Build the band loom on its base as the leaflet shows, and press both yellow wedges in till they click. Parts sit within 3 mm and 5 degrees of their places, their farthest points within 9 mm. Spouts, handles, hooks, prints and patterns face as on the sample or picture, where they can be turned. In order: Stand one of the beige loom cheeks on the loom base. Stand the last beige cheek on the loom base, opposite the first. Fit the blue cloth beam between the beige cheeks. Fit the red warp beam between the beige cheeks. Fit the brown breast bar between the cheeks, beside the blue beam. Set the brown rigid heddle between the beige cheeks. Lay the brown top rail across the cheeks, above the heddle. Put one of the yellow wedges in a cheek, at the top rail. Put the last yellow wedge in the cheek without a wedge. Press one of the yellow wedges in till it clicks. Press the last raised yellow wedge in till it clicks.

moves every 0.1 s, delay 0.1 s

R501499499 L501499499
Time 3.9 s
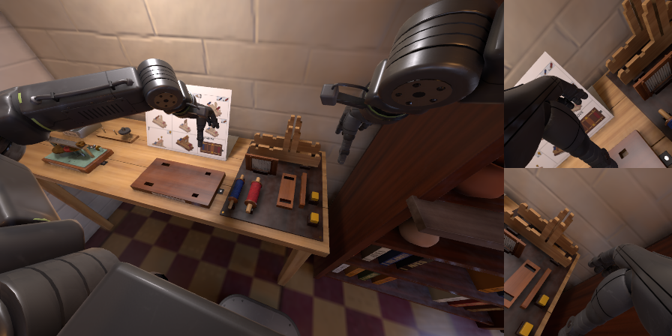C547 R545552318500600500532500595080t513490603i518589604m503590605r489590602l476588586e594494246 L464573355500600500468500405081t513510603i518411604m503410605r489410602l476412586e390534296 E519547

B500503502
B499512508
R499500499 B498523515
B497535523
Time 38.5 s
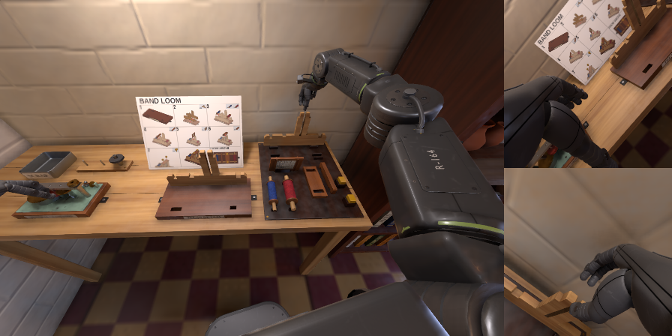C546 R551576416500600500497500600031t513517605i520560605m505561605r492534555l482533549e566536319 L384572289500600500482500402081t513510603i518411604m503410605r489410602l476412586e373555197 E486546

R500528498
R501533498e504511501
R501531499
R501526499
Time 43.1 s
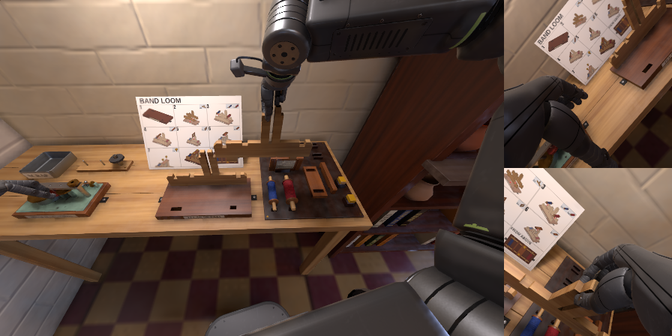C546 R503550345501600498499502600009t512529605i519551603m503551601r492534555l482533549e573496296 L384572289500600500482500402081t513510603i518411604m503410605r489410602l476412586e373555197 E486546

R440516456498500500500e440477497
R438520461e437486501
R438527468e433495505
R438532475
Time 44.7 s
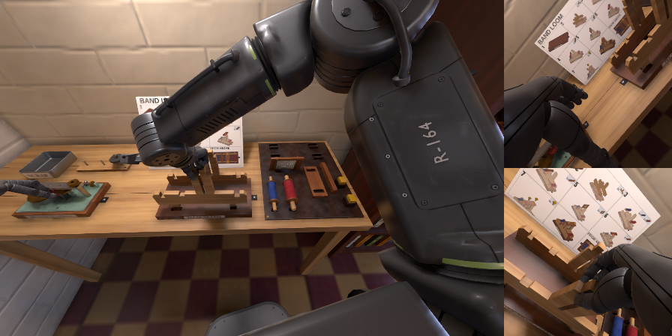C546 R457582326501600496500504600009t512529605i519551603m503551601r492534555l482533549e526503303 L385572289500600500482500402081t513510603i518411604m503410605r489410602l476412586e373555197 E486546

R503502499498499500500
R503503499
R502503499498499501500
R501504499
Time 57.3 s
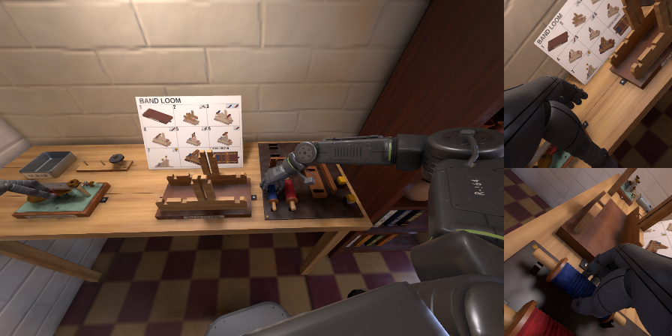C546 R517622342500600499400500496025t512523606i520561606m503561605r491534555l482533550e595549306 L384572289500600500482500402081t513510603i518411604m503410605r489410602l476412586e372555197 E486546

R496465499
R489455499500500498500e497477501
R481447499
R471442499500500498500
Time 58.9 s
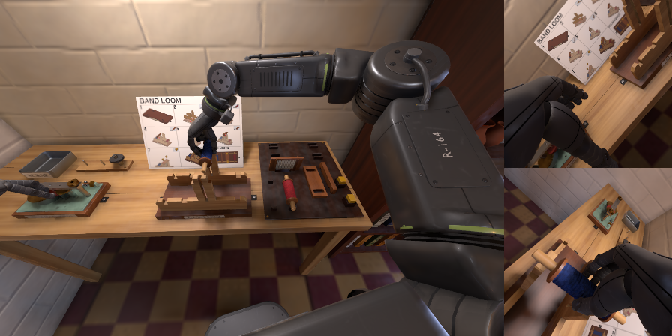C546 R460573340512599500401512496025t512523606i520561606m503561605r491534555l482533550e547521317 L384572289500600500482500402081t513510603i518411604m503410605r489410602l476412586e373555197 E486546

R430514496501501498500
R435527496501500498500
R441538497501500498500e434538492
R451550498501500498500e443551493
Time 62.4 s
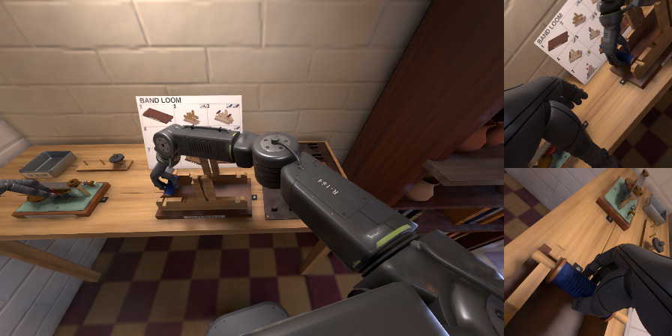C546 R427614339518598500402518499025t512523606i520561606m503561605r491534555l482533550e510558312 L385572289500600500482500402081t513510603i518411604m503410605r489410602l476412586e373555198 E486546

hold
hold
Rt500505499i500498500m500496499
Rt500502500i500499500m500499500
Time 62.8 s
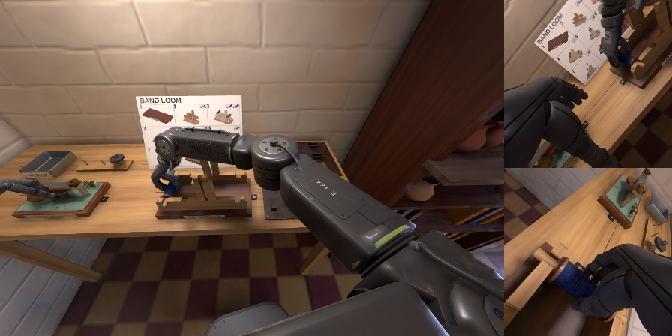C546 R427614339518598500402518499025t512523606i520561606m503561605r491534555l482533550e510558312 L385572289500600500482500402081t513510603i518411604m503410605r489410602l476412586e373555198 E486546

Rt500499500i500501500m500501500
R502499499t500499500i500502500m500502500
Rt500498500i500503500m500502500
Rt500498500i500503500m500503500
Rt500494499i500505500m500506500
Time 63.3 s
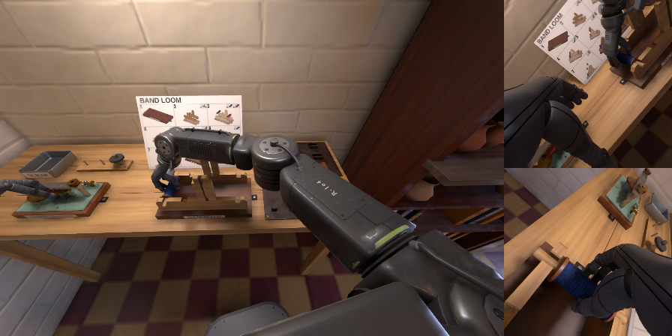C546 R427615339518598500402518499029t512521606i520563606m503563605r491534555l482533550e510558312 L385572289500600500482500402081t513510603i518411604m503410605r489410602l476412586e373555198 E486546

Rt501490499i500506500m501507500
Rt501492499i500503500m502504500
Rt501496499i500500499m502500500
Ri500497500m501497500
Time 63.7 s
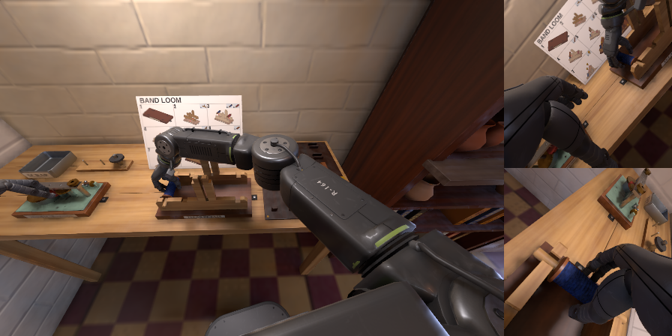C546 R427614339518598500402518499044t513512605i520568606m504569605r491534555l482533550e511558312 L385572289500600500482500402081t513510603i518411604m503410605r489410602l476412586e373555198 E486546

Rm501497500
hold
hold
Rm500499500
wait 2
R501486499t500496500i500505500m500505500
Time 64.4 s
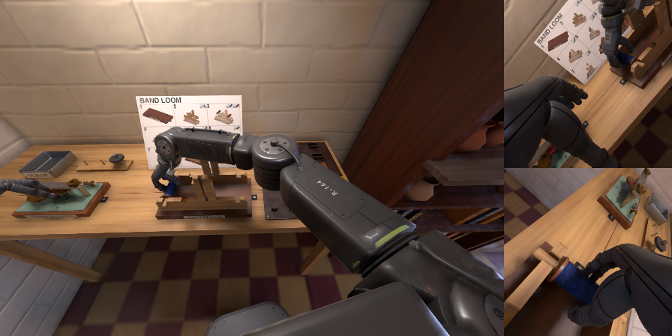C546 R427614339518598500402518499040t513512604i520566606m505566605r491534555l482533550e511558312 L385572289500600500482500402081t513510603i518411604m503410605r489410602l476412586e373555198 E486546

R502472499
R506455499500500501500t500496500
R512446499
R522442500500500502500e527468514 Le500500501
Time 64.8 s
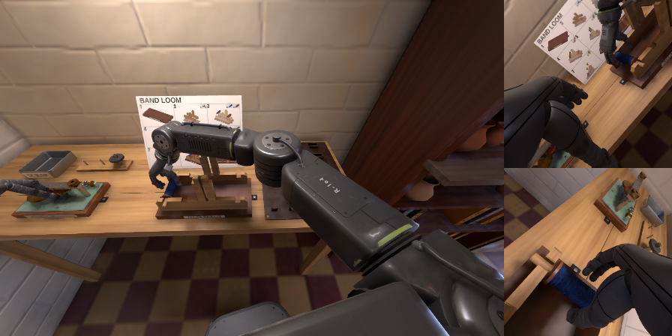C546 R428604339517599500401517500049t513508604i520570606m505571605r491534555l482533550e513552314 L385572289500600500482500402081t513510603i518411604m503410605r489410602l476412586e373555198 E486546

R533444500500500502500
R546451501500500503500
R557460500
R566471501499500503500
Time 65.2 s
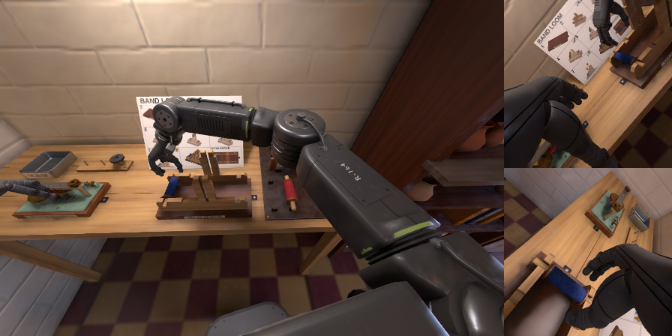C546 R440589339514599501401514500050t513508604i520570606m505571605r491534555l482533550e528544320 L385572289500600500482500402081t513510603i518411604m503410605r489410602l476412586e373556198 E486546

R572480501499499503500e575493510
R575490501499499503500e575499505 Le500496499
R576497501499499503500e574502500
R576503501
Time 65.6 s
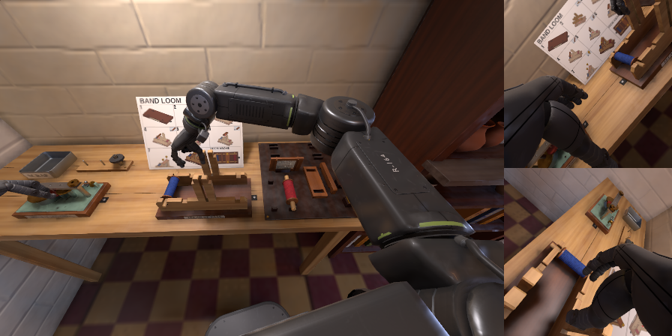C546 R458584340511599501401511499050t513508604i520571606m505571605r491534555l482533550e551542322 L384572289500600500482500402081t513510603i518411604m503410605r489410602l476412586e373555198 E486546

R576508501499499503500
R575512501499500503500
R575515501499499503500
R574519501499500503500e564515476
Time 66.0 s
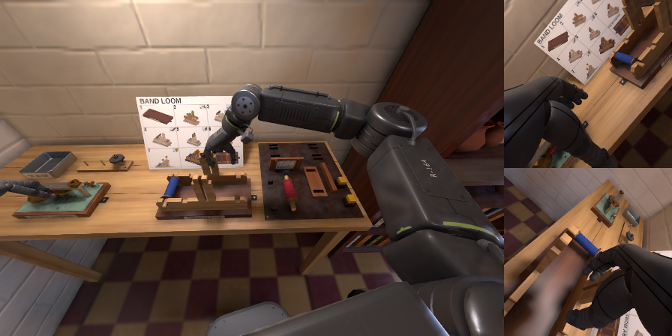C546 R481586341507600501400507499050t513508604i520571606m505571605r491534555l482533550e574547318 L384572289500600500482500402081t513510603i518411604m503410605r489410602l476412586e373555197 E486546

R573522501499499503500e561512471
R572524501e556512468
R571527501499499503500
R570530501
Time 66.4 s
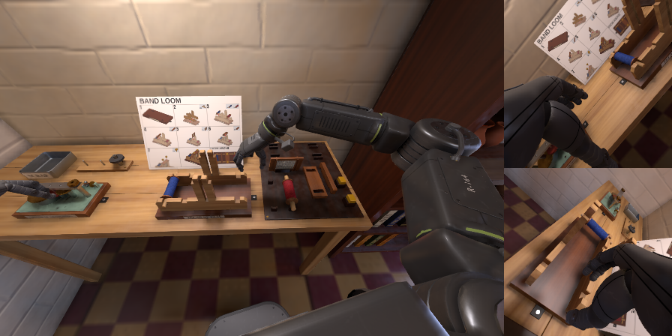C546 R505593342503600500400503498050t513508604i520571606m505571605r491534555l482533550e592550309 L384572289500600500482500402081t513510603i518411604m503410605r489410602l476412586e372555198 E486546

R567532501499500502500
R562534500500500502500
R555535500500500502500
R545534500
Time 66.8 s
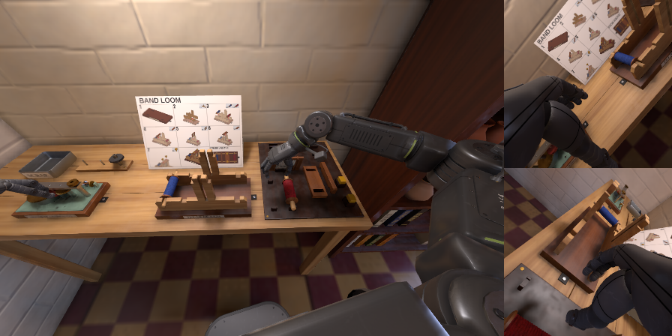C546 R523602342501600500400501498050t513508604i520571606m505571605r491534555l482533550e604555298 L384572289500600500482500402081t513510603i518411604m503410605r489410602l476412586e372555198 E486546

R534531500
R521522500
hold
hold
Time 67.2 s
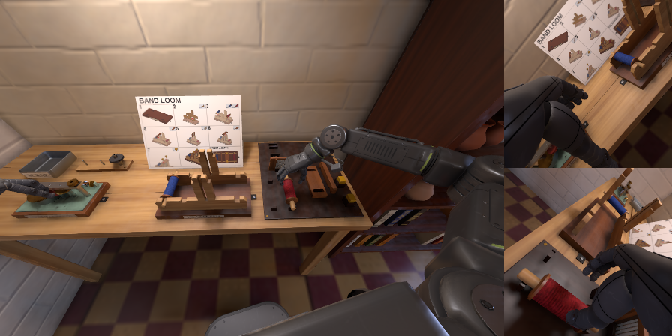C546 R533611342500600500400500497050t513508604i520571606m505571605r491534555l482533550e608556293 L384572289500600500482500402081t513510603i518411604m503410605r489410602l476412586e372555198 E486546

hold
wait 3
R499499499
hold
R499500499
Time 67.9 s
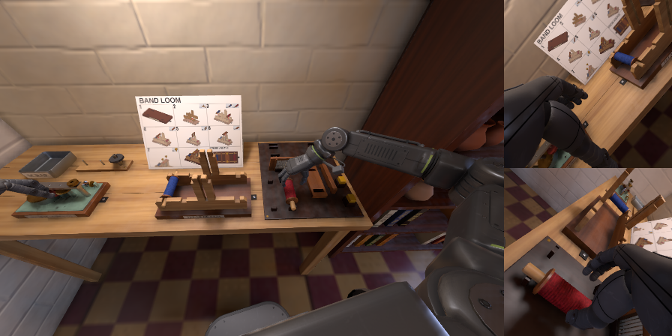C546 R533612342500600500400500498050t513508604i520571606m505571605r491534555l482533550e608557294 L384572289500600500482500402081t513510603i518411604m503410605r489410602l476412586e372555198 E486546

hold
hold
hold
R500507499
R500515499500499501500
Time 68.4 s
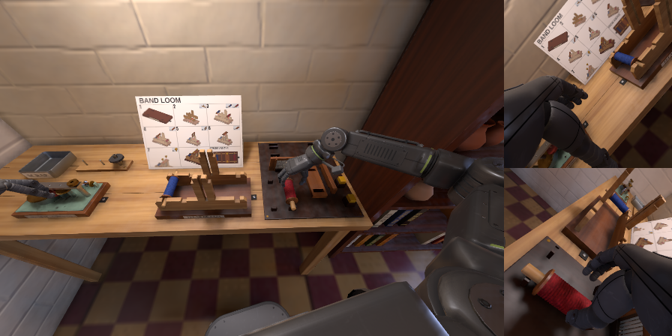C546 R533612342500600500400500497050t513508604i520571606m505571605r491534555l482533550e608557294 L384572289500600500482500402081t513510603i518411604m503410605r489410602l476412586e372555198 E486546

R500522499e496504504
R500525500
R500524499
R501521499500500500500
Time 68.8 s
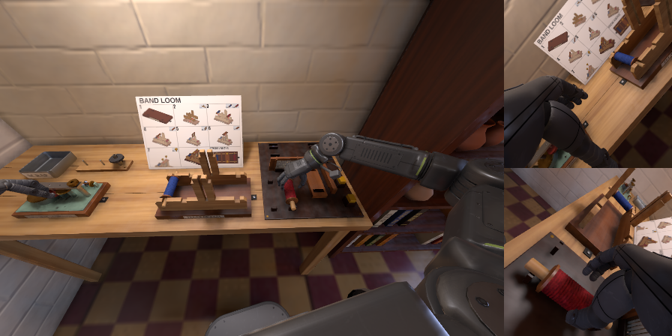C546 R533620342499600499400499497050t513508604i520571606m505571605r491534555l482533550e606559295 L384572289500600500482500402081t513510603i518411604m503410605r489410602l476412586e372555198 E486546

R501514499
hold
hold
hold
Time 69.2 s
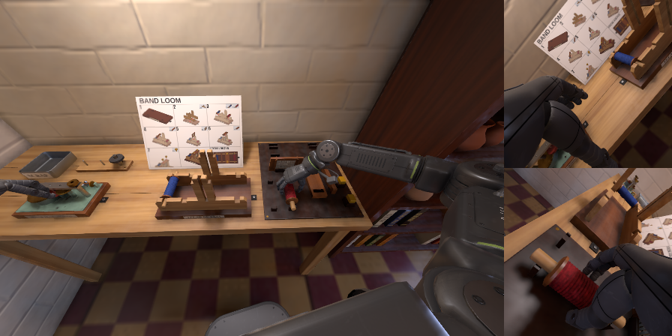C546 R533623342499600499400499497050t513508604i520571606m505571605r491534555l482533550e606560295 L384572289500600500482500402081t513510603i518411604m503410605r489410602l476412586e372555198 E486546

hold
Rt501508500i498495500m498496500
Ri499498501m498498501
Rt501508501i500498501m498498501
Rt500508500i501498501m498497501
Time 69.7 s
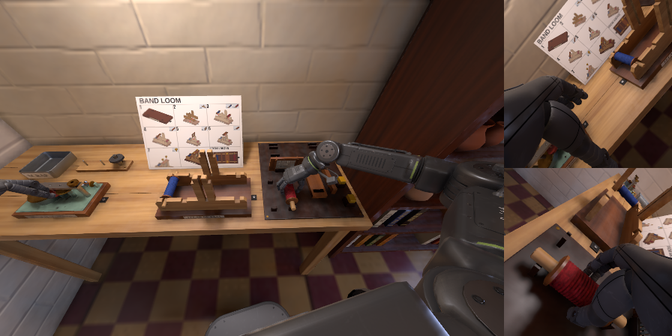C546 R533623342499600499400499497040t514515605i519568606m503569606r491534555l482533550e606560295 L384572289500600500482500402081t513510603i518411604m503410605r489410602l476412586e372555198 E486546

Rt501508500
Rt501510499i500498501m500497501
Rt500510499i500497501m500497501
Rt500510499i500496500
